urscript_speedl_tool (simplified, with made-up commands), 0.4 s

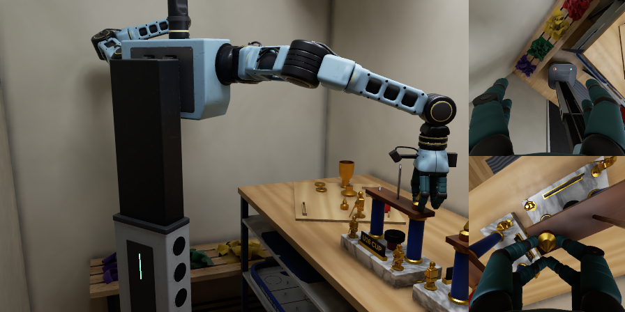R 444 352 974, 0 100 0, 15 0 99, 19, tips 17 -18 130, 19 18 131, -19 5 126, -19 -5 126. L -202 115 1785, 0 100 0, 85 0 -53, 112, tips 19 66 131, 19 -66 131, -19 -66 131, -19 66 131. Base. Camera 534, 0 23 97, 100 1 0

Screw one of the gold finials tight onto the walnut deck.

right: speedl(in_tool([0.002, -0.003, 0.000, -0.01, 0.01, 0.08]), a=5)
right: rq_move(246)
right: set_thumb([0.000, 0.000, 0.000])
right: set_index([-0.003, 0.000, 0.003])
right: set_middle([0.000, 0.000, 0.000])
right: set_ring([0.000, -0.002, 0.003])
left: speedl(in_tool([0.000, 0.000, 0.000, 0.00, 0.00, 0.00]), a=5)
left: rq_move(0)
left: set_thumb([0.000, 0.000, 0.000])
left: set_index([0.000, 0.000, 0.000])
left: set_middle([0.000, 0.000, 0.000])
left: set_ring([0.000, 0.000, 0.000])
set_base([0.000, 0.000, 0.000])
